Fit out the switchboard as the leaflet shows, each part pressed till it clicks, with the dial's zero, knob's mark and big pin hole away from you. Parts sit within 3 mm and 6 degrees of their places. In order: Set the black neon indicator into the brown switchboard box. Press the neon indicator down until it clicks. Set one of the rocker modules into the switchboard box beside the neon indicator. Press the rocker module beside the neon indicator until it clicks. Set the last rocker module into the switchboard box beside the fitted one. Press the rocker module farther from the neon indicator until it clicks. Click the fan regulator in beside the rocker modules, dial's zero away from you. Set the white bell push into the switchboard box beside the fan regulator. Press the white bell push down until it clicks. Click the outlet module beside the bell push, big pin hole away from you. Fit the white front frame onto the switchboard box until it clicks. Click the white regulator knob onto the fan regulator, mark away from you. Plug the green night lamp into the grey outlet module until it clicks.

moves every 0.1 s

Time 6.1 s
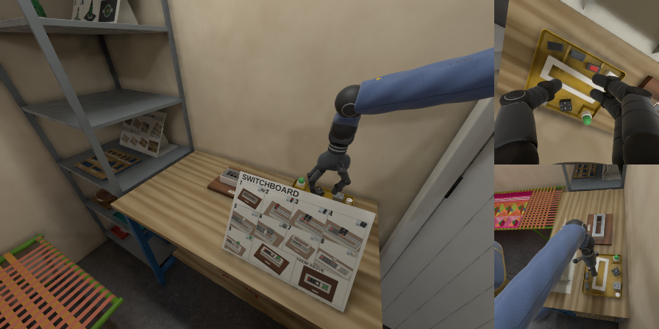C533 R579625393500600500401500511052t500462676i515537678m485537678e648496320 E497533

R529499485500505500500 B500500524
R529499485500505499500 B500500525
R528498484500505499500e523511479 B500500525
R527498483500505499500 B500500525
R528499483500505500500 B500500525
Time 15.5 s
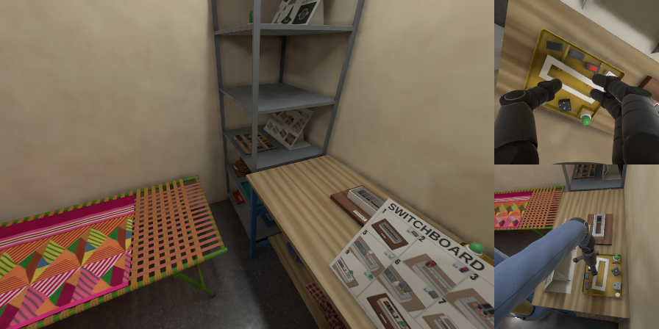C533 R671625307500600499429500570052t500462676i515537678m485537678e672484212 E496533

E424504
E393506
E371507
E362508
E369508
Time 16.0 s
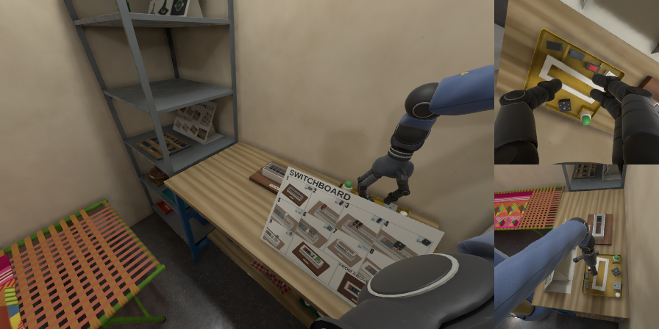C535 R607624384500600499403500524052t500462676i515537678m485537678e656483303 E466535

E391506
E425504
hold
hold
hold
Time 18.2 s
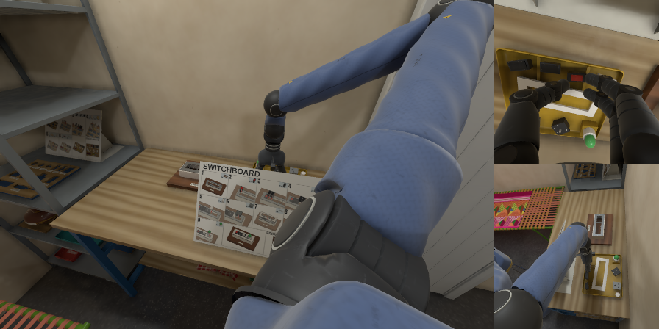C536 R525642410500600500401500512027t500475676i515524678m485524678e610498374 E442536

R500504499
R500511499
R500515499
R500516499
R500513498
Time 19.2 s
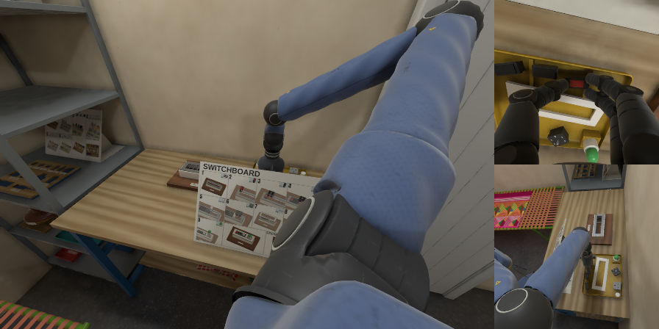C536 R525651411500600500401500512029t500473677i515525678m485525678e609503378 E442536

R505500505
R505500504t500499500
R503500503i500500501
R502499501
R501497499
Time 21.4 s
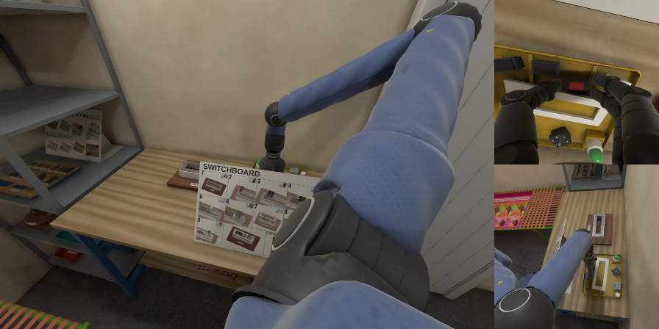C536 R526653413500600500401500513051t500463677i515536678m485536678e609504379 E442536

Rt500505500
Rt500505500i500495500m500495500
Rt500502500i500499500m500499500
Rt500508498i500494499m500494499
Rt500515495i500489497m500490497
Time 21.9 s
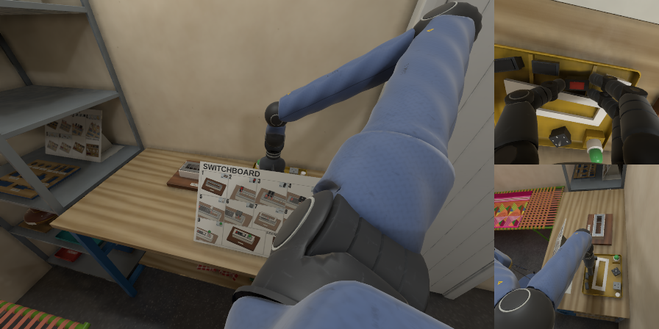C536 R526653413500600500401500513040t500469677i515531678m485531678e609504378 E442536

Rt500518494i500487496m500487496
Rt500516495
Rt500517495i500486497m500487497
R500497499
R500494499
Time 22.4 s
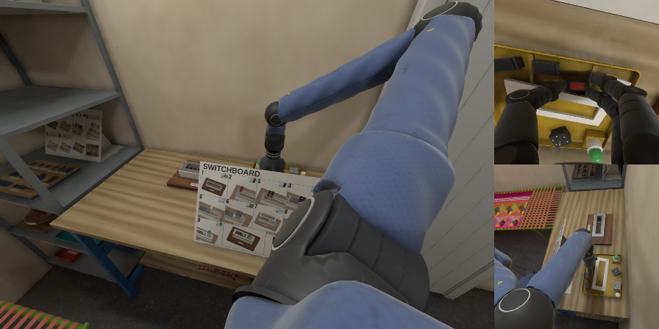C536 R526652413500600500401500513038t500470676i515530678m485530678e609504378 E442536

R500491498
R500487498
R500484498
R501483499t500515495i500487496m500488497
R501485499
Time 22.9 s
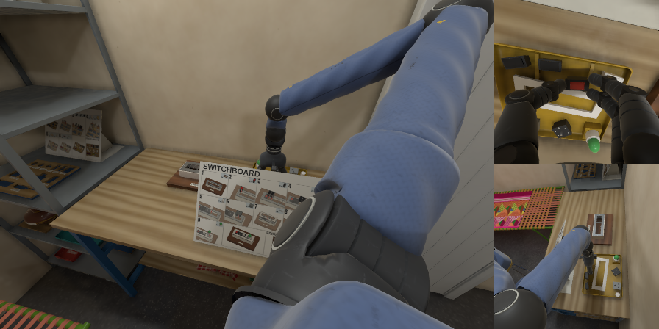C536 R527646413500600500401500513038t500470676i515530678m485530678e610500376 E442536

R500491499t500515496
hold
hold
hold
R496492500500499500500
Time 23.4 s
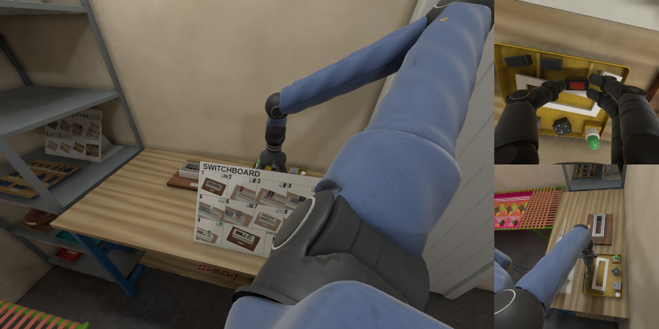C536 R526645413500600500401500512038t500469676i515530678m485530678e610499375 E442536

R489485502500497500500
R475483506500493500500
R463486510500488500500t500514496i500489497m500489497
R455491514500484500500
R453494514500481500500
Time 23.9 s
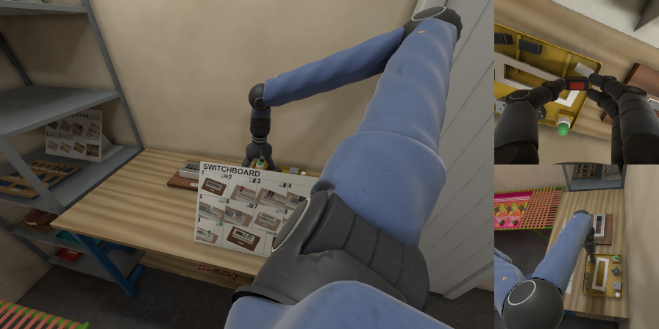C536 R510638418500600500400500492038t500469676i515530678m485530678e604506383 E442536

R459495512500481500500
R466494509500483500500
R470494508501485500500
R473496507501487500500e486530519
R479497505500489500500e489531516
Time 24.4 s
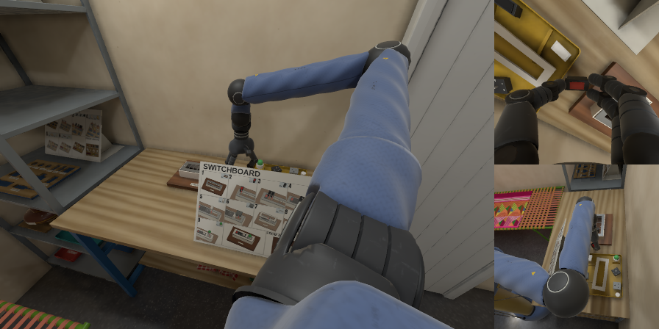C536 R493636424500600499407500464038t500469676i515530678m485530678e594522396 E442536

R483497504500490500500e491524512
R484497504501491500500e486505509
R484497504501491500500e482486506
R483496504500491500500e479474504
R479495506500489501500e473466502
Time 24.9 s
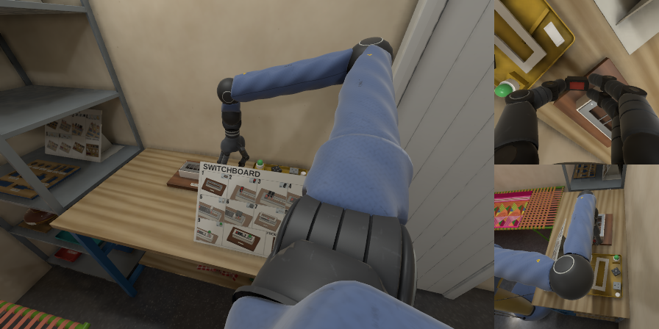C536 R484636426500600499414500448038t500469676i515530678m485530678e585520400 E442536

R475495507500486501500e466461502
R473495508500485501500e464468503
R470495509500484501500
R465494511500481501500
R459493513501478502500
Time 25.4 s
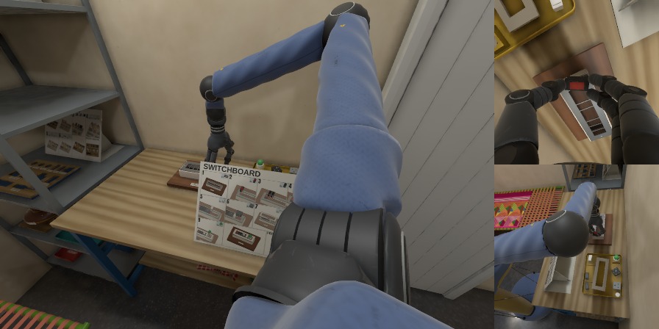C536 R467634432501600499435499424038t500469676i515530678m485530678e563502402 E442536

R454493513500477502500
R452493514500477501500
R450492515500479501500
R450492514501482501500
R452493515501487501500
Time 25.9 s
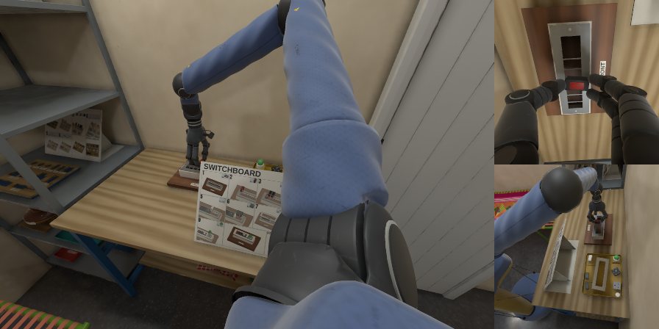C536 R441631440501600498467499406038t500469676i515530678m485530678e533492403 E442536

R455495514501492501500
R464498511500496502500
R473500508
R484503505501500501500
R491504502
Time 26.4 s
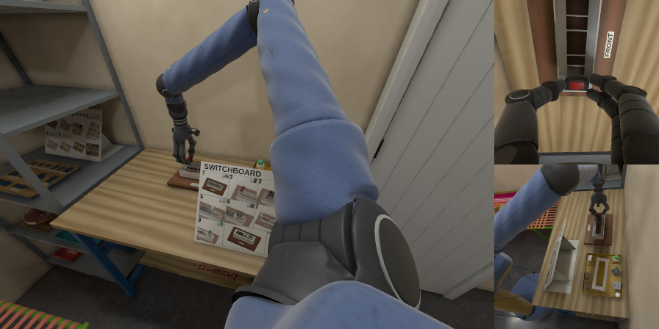C536 R426633445501600498472498404038t500469676i515530678m485530678e515492402 E442536

R496503500
hold
hold
hold
hold
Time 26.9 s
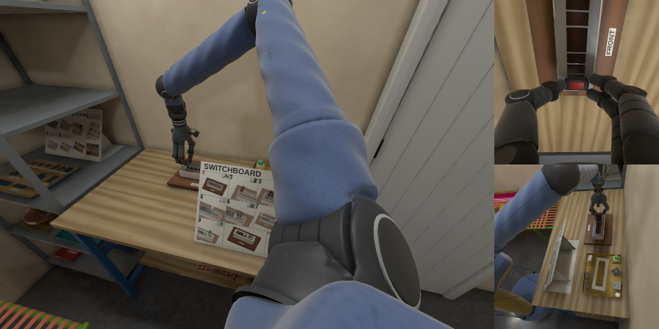C536 R425634445500600499472499404038t500469676i515530678m485530678e514493403 E442536

R499503500500499500500
R499508501500497500500
R499509500
R500507499
R501507498
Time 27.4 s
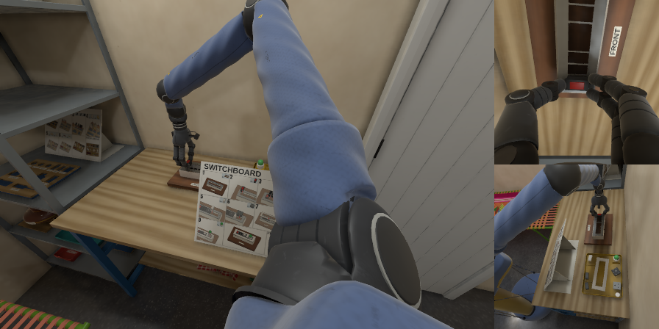C536 R425638446501600498475499403038t500469676i515530678m485530678e512495403 E442536

R501508498
R500505499
R500501499
hold
hold
hold
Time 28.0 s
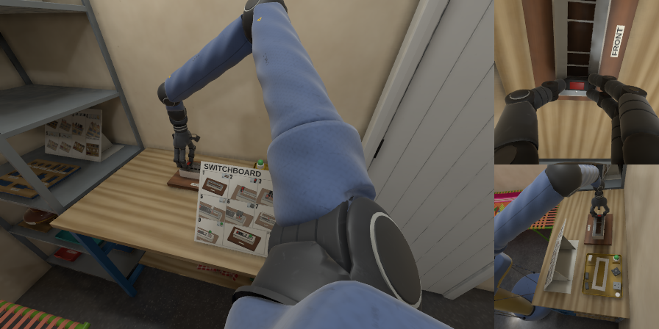C536 R425640446500600498475499403038t500469676i515530678m485530678e511496404 E442536

hold
Rt500507498i500494499m500495499
Rt500499500i500499500m500499500
Rt500499500i500501500m500502500
Rt500498500i500503500m500503500
Rt500497500i500504500m500504500
Rt500496500i500504500m500504500
hold
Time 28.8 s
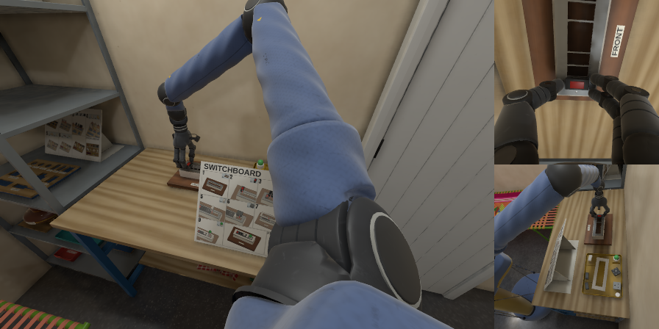C536 R425640446500600498475499403047t500465677i515534678m485534678e511496404 E442536

Rt500498500
R500495499
R500489499
R500486496
R499487491
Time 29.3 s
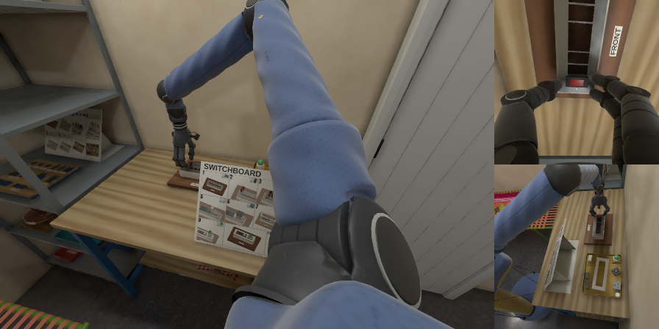C536 R425637446500600499475499403050t500463677i515536678m485536678e512495403 E442536

R497491484501500500500
R495495477
R495498476501500500500
R496499482
R498501489
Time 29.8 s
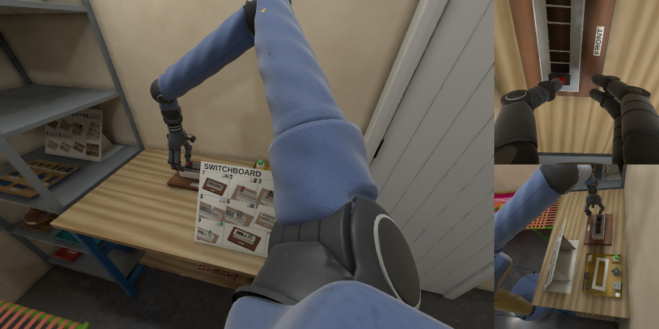C536 R423636437500600500475500403050t500463677i515536678m485536678e513492402 E442536

R499503495
R500505498
R501505499
R501506498
R501510498t500499500
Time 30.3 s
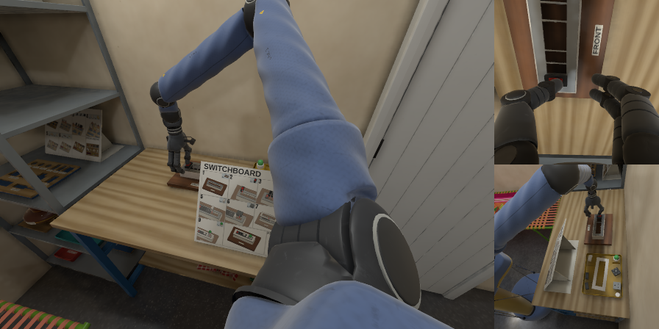C536 R422638436500600501475501403050t500463676i515536678m485536678e512493403 E442536

R501511498
R501510499t500499501
hold
hold
R501509498t500498502
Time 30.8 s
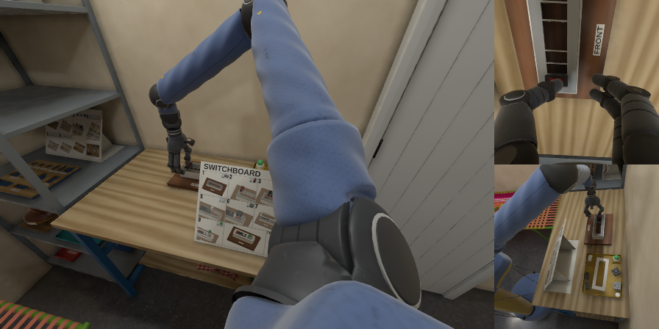C536 R422639437501600503474503403049t500464675i515536678m485536678e510493403 E442536

R501504498t500497503
R501496498e507506504
R504483497497501501500t500506501i500491500m500492500
R509467496498504501500t500503499i500497499m500498499
R522464492499509501500t500514496i500490498m500491498
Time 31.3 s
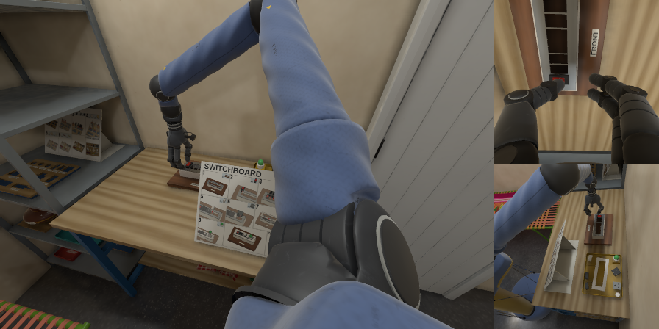C536 R425630435500600501471501404041t500467677i515531678m485531677e516491401 E442536

R538478487499513500500t500504500i500497500m500497500
R550494485499517500500t500503501i500497501m500497501
R552502485499519500500t500500501i500498501m500498501
R552505485499521499500t500507498i500495499m500495499
R553504485500523499500t500518494i500487496m500487496
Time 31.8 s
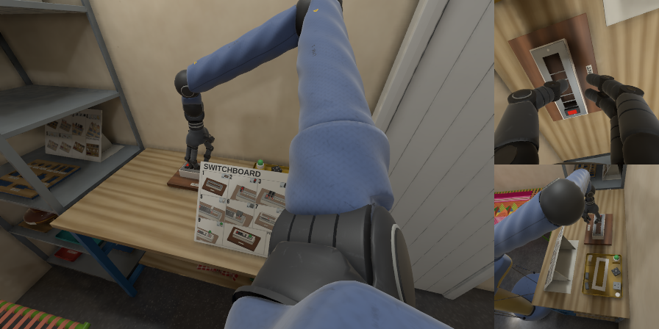C536 R450629428499600500440499420026t500476675i515525677m485525677e544494402 E442536

R551503485500523499500t500503499i500497499m500498499
R550502485500523499500t500494502i500503501m500503501
R546502487499522498500m500506503
R539503488499519498500t500494502
R534503490500517499500i500502501
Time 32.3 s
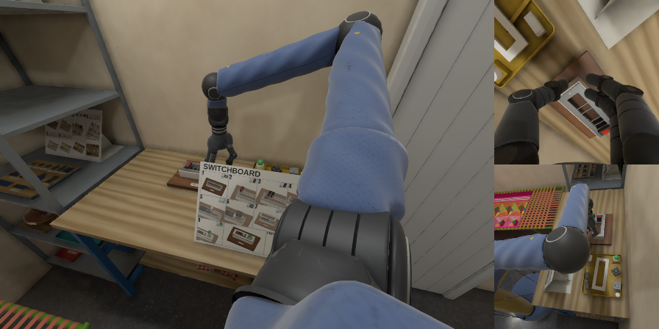C536 R473631422499600500415499448029t500473676i515525678m485526678e572507401 E442536

R531502491500515499500
R529501491500514499500e529516493
R527501491500513498500e520499490
R526500492500513498500e516486487
R527500491500513499500e514479484
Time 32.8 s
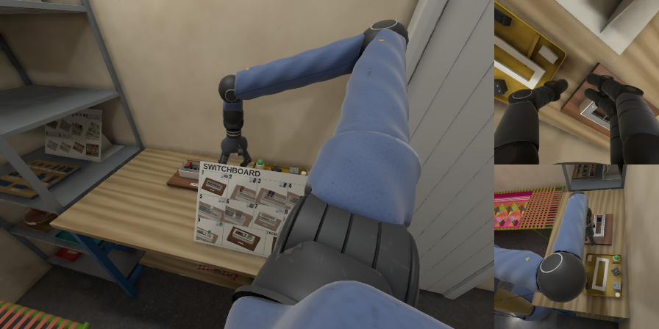C536 R488632417499600500404500471030t500473676i515526678m485526678e587511396 E442536

R534501490500515499500e515465477
R543502488500518500500e512451468
R549502486500520500500e512446463
R552502485499520500500e519461464
R552502485499518500500e527476466
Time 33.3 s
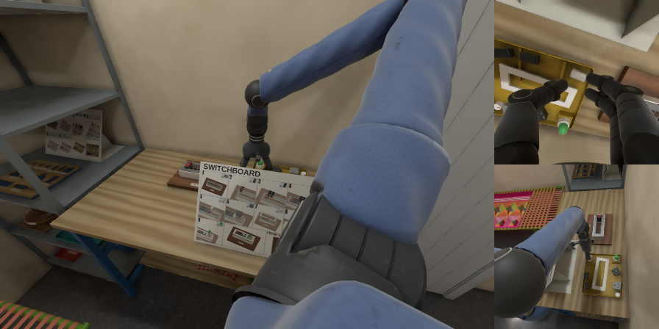C536 R512634411500600500400500505030t500473676i515526678m485526678e595488380 E442536

R552503485500515500500e528484467
R552503486500511500500e525485468
R550504485500506500500e521486470
R540506488
R529510491
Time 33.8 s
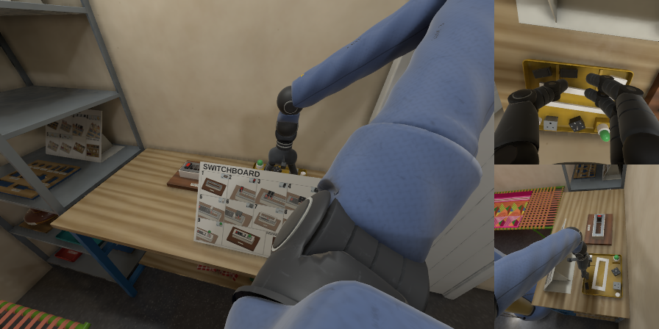C536 R536638405499600501402499519030t500473676i515526678m485526678e607480363 E442536

R516512495
R508512498
R502507499500500499500
R500502498
hold
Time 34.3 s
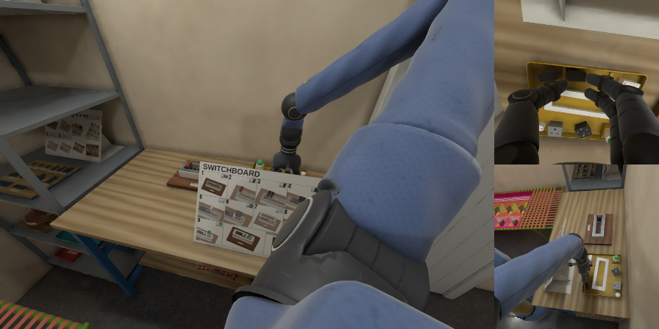C536 R539642404500600500402500519030t500473676i515526678m485526678e609481363 E442536

hold
R500505499
R500512499
R501516499
R501516499
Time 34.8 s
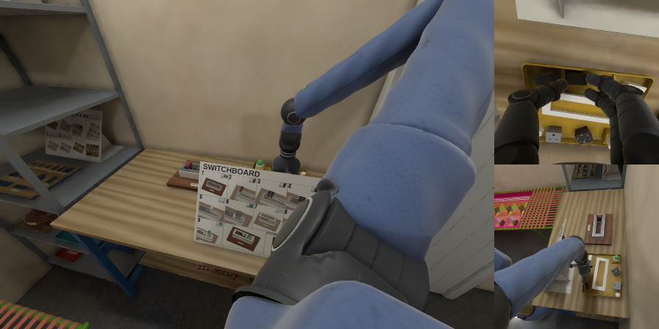C536 R539648404500600500402500519030t500473676i515526678m485526678e608484366 E442536

R500513498
R500508498
R500503499
R500500499500501500500
R498500500500505500500
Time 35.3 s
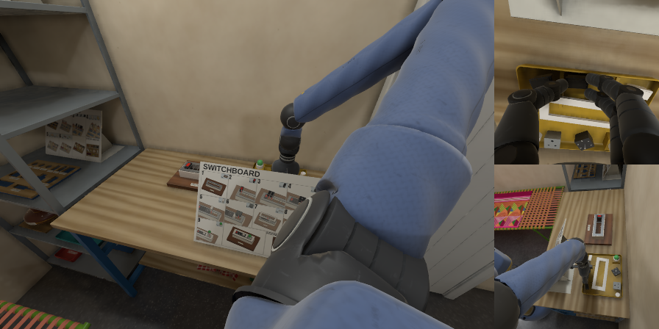C536 R539651404500600500402500520030t500473676i515526678m485526678e608487369 E442536

R496500502500509500500
R496500504500512500500
R496499504500512500500
hold
hold
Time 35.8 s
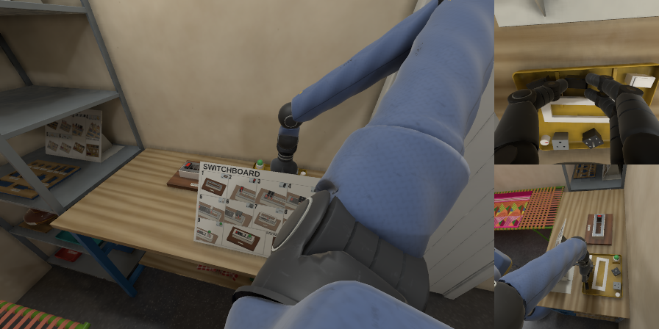C536 R538651406500600500406500535030t500473677i515525678m485526678e608489370 E442536

R499496500
R499494500t500496500i500505500m500505499
R500495499t500489500i500512500m500511500
hold
Ri500507500
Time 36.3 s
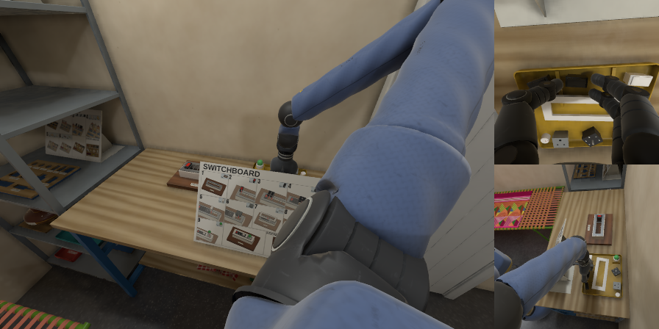C536 R537650406500600500406500535050t500463677i515536678m485535678e608489369 E442536

Rt500498500
hold
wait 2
R500502499
R500505498
R500507498
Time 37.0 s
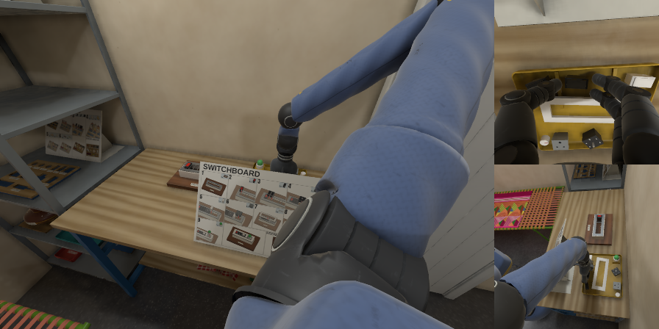C536 R537652406500600500406500535052t500462677i515537678m485536678e608490370 E442536

R500505498
R500502499
hold
Rt500504500i500496500m500495500
Rt500505500i500495500
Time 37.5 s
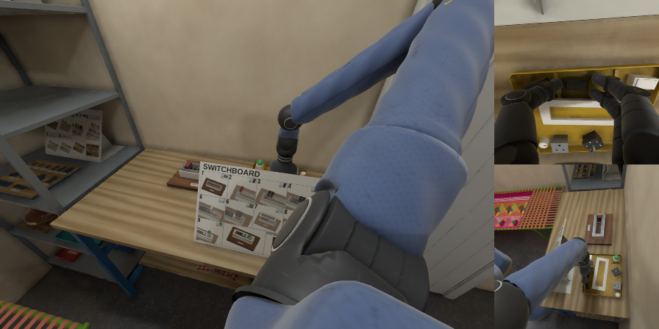C536 R537653406500600500406500535048t500464677i515535678m485534678e608491371 E442536

Rt500505500i500495500m500495500
Rt500505500i500495500m500495500
Rt500503499i500498499m500497499
Rt500509497i500494498m500493498
Rt500515495i500489497m500488497
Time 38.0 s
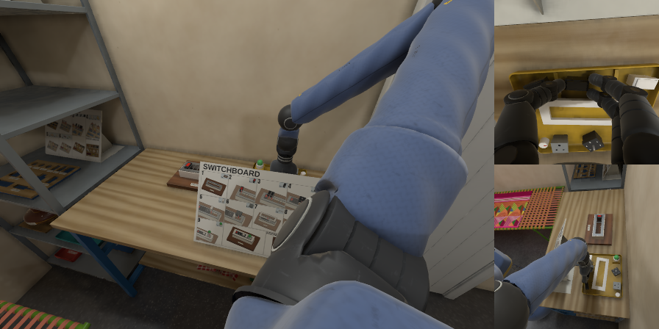C536 R537653406500600500406500535039t500468676i515531677m485530678e608491371 E442536

Rt500517495i500487497m500487497
Rm500486496
Rt500517495
R500497499
R500494499
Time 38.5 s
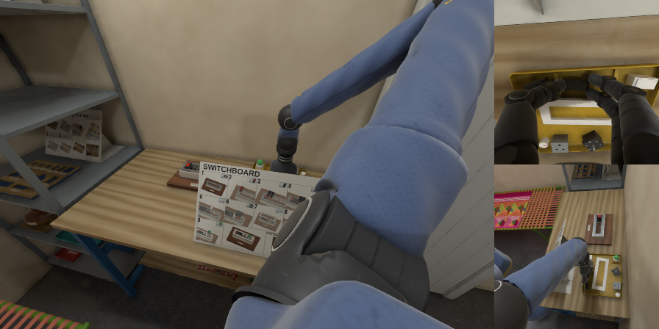C536 R537653406500600500406500535038t500469676i515530678m485530678e608491371 E442536

R500491498
R501487498
R501484499
R500484499
R500486499
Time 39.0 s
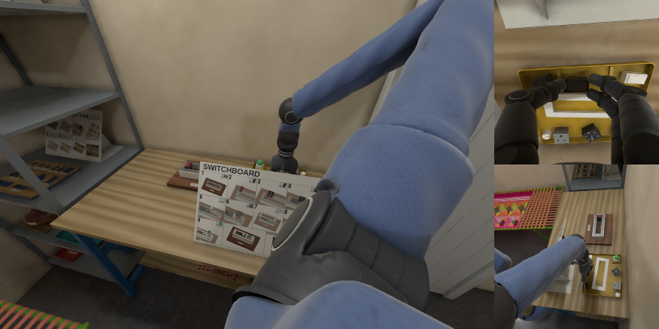C536 R537646406500600500406500535038t500469676i515530678m485530678e609487367 E442536

R500491499
hold
hold
R495492500500499500500
R488485503500496500500
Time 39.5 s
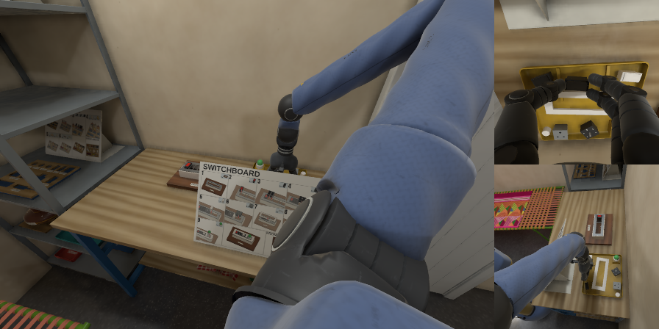C536 R536643406500600500406500534038t500469676i515530678m485530678e608485366 E442536

R474483508500491500500
R460486513500486500500
R451490517500480500500
R448494517500476500500e474520534
R448494517501474500500e471520534
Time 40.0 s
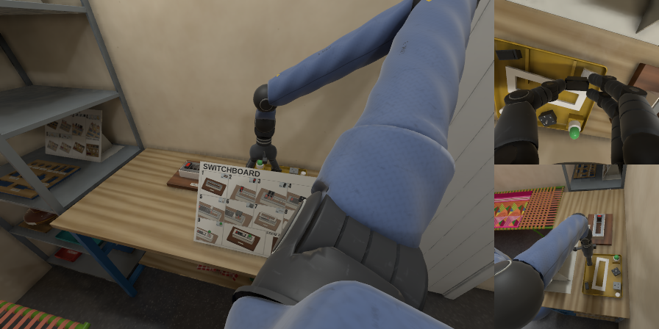C536 R513637414500600500400500501038t500469676i515530678m485530678e599490378 E442536

R450494516501473500500
R456494514501474501500e480527529
R461495512500476501500e482527525
R463495512500477501500e484529524
R466495511501479500500e484530523
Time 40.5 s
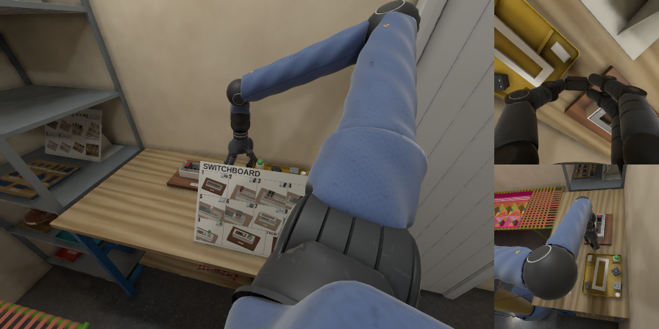C536 R491635422500600499410500456038t500469676i515530678m485530678e587502392 E442536

R470495510501480500500e481518518
R471495509501481501500e477508514
R469495509501481501500e474500512
R468495510501481501500e468494511
R467495511500481501500e464487508
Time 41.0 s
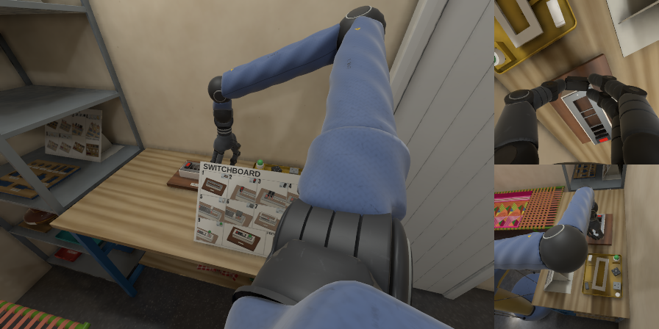C536 R475634428500600500431500427038t500469676i515530678m485530678e573504400 E442536

R464494512500480501500e459485507
R458494515501477501500
R453493516501476501500
R450493516500478501500
R449493517500481501500
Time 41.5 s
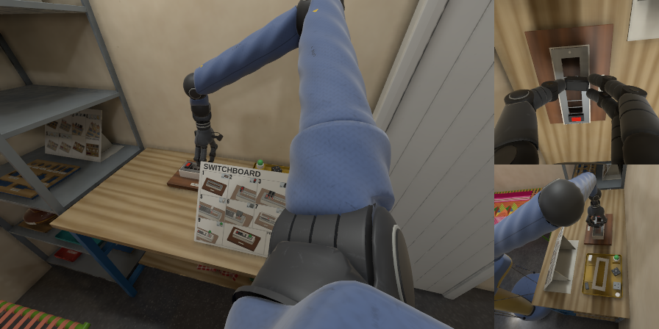C536 R451632437500600499466499406038t500469676i515530678m485530678e545493402 E442536

R450494517501486501500
R455495516501492502500
R465498512
R477501508
R486504505
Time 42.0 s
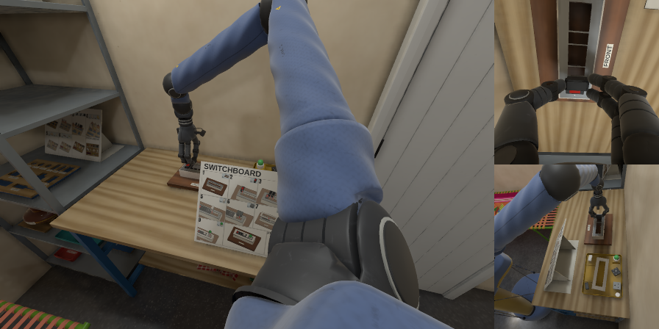C536 R432632444500600499476499403038t500469676i515530678m485530678e522491402 E442536

R493505502
R497502500
hold
hold
hold
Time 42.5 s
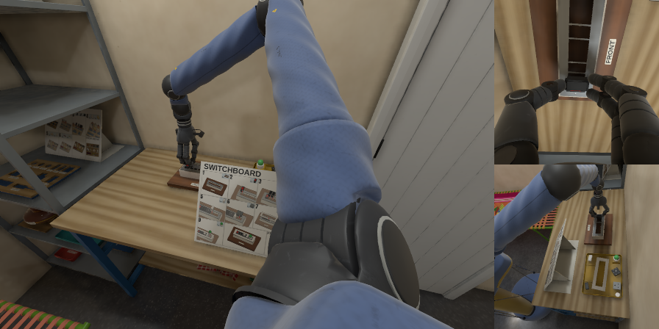C536 R430633444499600500476499403038t500469676i515530678m485530678e520492403 E442536

hold
R501504499500500499500
R500509499
R500509499500500499500
R500506499
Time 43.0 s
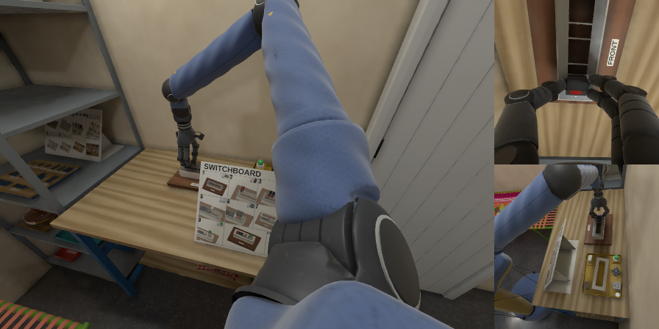C536 R430637444500600499476499403038t500469676i515530678m485530678e518494403 E442536

R501507499
R501508499
R501505499
hold
hold
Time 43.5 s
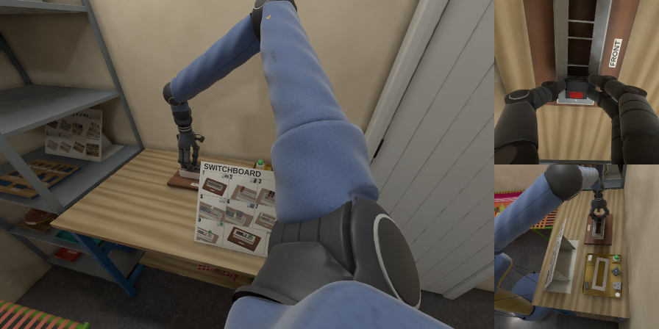C536 R430640445500600499476499403038t500469676i515530678m485530678e517495404 E442536

hold
Rt500508498i500493498m500493498
Rt500501500i500499500m500499500
Rt500499500i500502500m500501500
Rt500497500i500503500m500503500
Rt500496500i500504500m500504500
hold
Rm500503500
Rt500499500
